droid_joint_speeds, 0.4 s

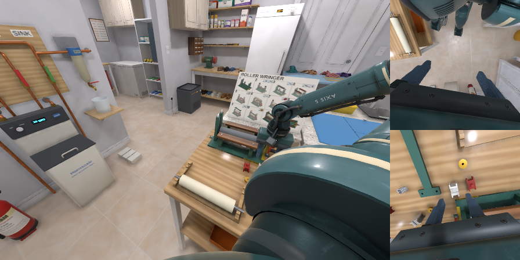R joints 21 130 -60 120 -66 47 -122, 214 -527 112, 0 -1 -100, 91 41 0, 50. L joints 153 38 -101 113 -34 98 -106, 260 124 418, 0 0 -100, 0 100 0, 110. Torso joints 384. Base. Head -39 34. Camera 98 -55 510, 64 -51 -57, -62 -78 0

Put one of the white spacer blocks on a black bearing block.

[-0.01, -0.02, -0.02, 0.01, -0.04, -0.04, 0.01, 0.55, 0.00, 0.00, 0.00, 0.00, 0.00, 0.00, 0.00, 0.00, 0.000, 0.000, 0.000, 0.000, 0.00, 0.00]
